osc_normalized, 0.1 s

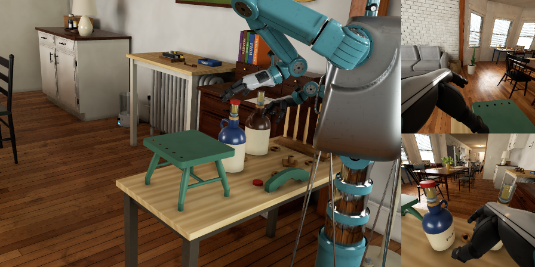R 446 -270 240, 20 59 -78, 94 -35 -3, 47, tips 15 4 124, 15 89 125, 6 44 74. L 397 197 439, 71 -9 -70, -18 -98 -6, 96, tips 15 12 123, 21 -106 124, 4 -106 125. Base. Camera -229 1414 763, 50 -80 -33, -84 -54 5

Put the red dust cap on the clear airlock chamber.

[-0.036, 0.103, -0.104, 0.021, -0.007, 0.101, 0.02, 0.000, 0.000, 0.000, 0.000, 0.000, 0.000, 0.000, 0.000, 0.000, 0.000, 0.000, 0.000, 0.000, 0.000, 0.000, -1.00, 0.000, 0.000, 0.000, 0.000, 0.000, 0.000, 0.000, 0.000, 0.000, 0.000, 0.000, 0.000]
